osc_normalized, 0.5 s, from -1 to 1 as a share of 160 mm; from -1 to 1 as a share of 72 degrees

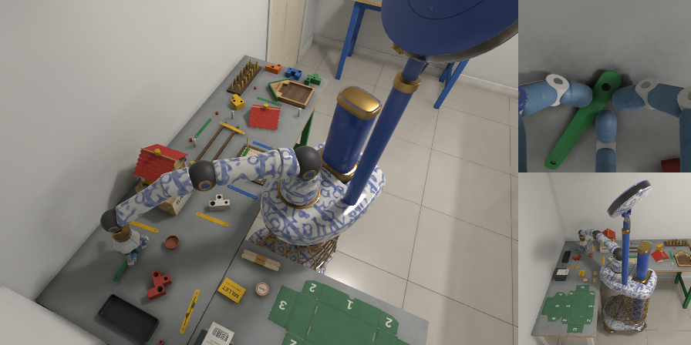R 648 -256 6, 1 1 -100, -49 87 0, 18, tips 0 -20 133, 13 9 131, -12 8 132. Base. Camera 630 399 1183, -40 -44 -80, -76 64 3

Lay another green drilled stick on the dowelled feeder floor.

[-0.313, 0.388, 0.268, 0.001, 0.001, 0.091, 0.96, 0.000, 0.005, -0.010, 0.000, 0.000, 0.000, -0.007, -0.004, 0.005, 0.000, 0.000, 0.000]
